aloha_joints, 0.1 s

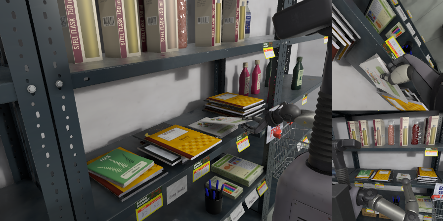R joints 102 120 89 130 79 44 14, 427 -407 67, 100 0 9, 9 0 -100, 3, tips 12 32 104, 17 48 104, 3 47 105, -11 45 102. Torso joints 594. Base. Camera -21 500 459, 68 -66 -32, -70 -71 -5
[1.782, 2.100, 1.550, 2.271, 1.381, 0.761, 0.246, 0.04, 0.012, 0.032, 0.104, 0.017, 0.048, 0.104, 0.003, 0.047, 0.105, -0.011, 0.045, 0.102, 0.594, 0.000, 0.000, 0.000]

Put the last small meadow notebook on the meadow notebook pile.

[1.761, 2.056, 1.576, 2.246, 1.407, 0.859, 0.249, 0.00, 0.011, 0.052, 0.096, 0.017, 0.040, 0.101, 0.004, 0.037, 0.100, -0.010, 0.043, 0.101, 0.594, 0.000, 0.000, 0.000]
